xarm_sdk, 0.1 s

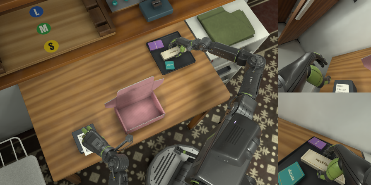R 491 -527 20, 24 36 -90, 90 -43 7, 46, tips 17 15 124, 24 76 125, 6 74 125, -10 40 64, -21 39 58. L 559 201 281, 46 -19 -87, -88 5 -48, 36, tips 15 -21 124, 24 -72 125, 6 -73 125, -10 -40 66, -21 -39 59. Base. Camera 290 386 1526, 14 -35 -93, -85 -52 6
right.set_servo_cartesian([490.9, -527.4, 20.4, 175.5, -25.1, 66.5])
right.set_gripper_position(406)
right.move_thumb(17.2, 14.5, 124.2)
right.move_index(23.7, 76.2, 125.3)
right.move_middle(6.2, 74.4, 124.6)
right.move_ring(-10.2, 40.0, 64.1)
right.move_little(-21.3, 39.1, 57.7)
left.set_servo_cartesian([558.8, 201.5, 280.6, -151.2, -8.6, -97.7])
left.set_gripper_position(322)
left.move_thumb(15.3, -21.1, 124.4)
left.move_index(23.9, -72.4, 125.1)
left.move_middle(6.4, -72.6, 125.3)
left.move_ring(-10.0, -40.2, 66.4)
left.move_little(-21.4, -39.4, 59.3)
base.move(0.0, 0.0, 0.0)

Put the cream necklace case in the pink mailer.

right.set_servo_cartesian([490.5, -527.7, 18.7, 175.3, -25.0, 66.6])
right.set_gripper_position(267)
right.move_thumb(16.0, 31.8, 121.5)
right.move_index(22.7, 66.8, 124.3)
right.move_middle(6.2, 67.5, 123.3)
right.move_ring(-10.2, 40.0, 61.2)
right.move_little(-20.5, 40.0, 55.4)
left.set_servo_cartesian([558.9, 201.4, 280.6, -151.3, -8.5, -97.6])
left.set_gripper_position(318)
left.move_thumb(15.3, -21.8, 124.3)
left.move_index(23.9, -72.5, 125.1)
left.move_middle(6.4, -72.8, 125.2)
left.move_ring(-9.7, -40.5, 65.9)
left.move_little(-21.2, -39.5, 59.2)
base.move(0.1, -0.1, 0.0)
